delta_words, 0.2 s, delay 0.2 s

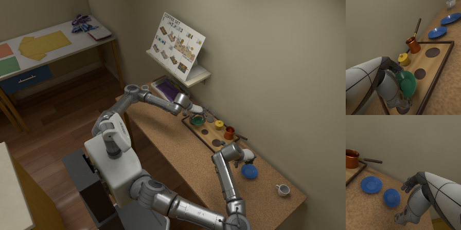R 371 1199 735, 4 100 2, 92 -5 38, 69, tips 12 8 134, 26 93 136, 7 93 135, -11 43 71. L 150 1282 1118, 2 100 0, -99 2 -15, 64, tips 12 -10 134, 26 -92 135, 7 -89 135, -11 -47 60. Base. Camera 1360, -1 74 68, 100 1 0

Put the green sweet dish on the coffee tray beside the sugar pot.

R right 0 open 1t500500500i500499500m500500500r500501499 L right 29 down 1 near 29 cw 12 close 15t498488499i499508500m500502499r500501500 B500500500
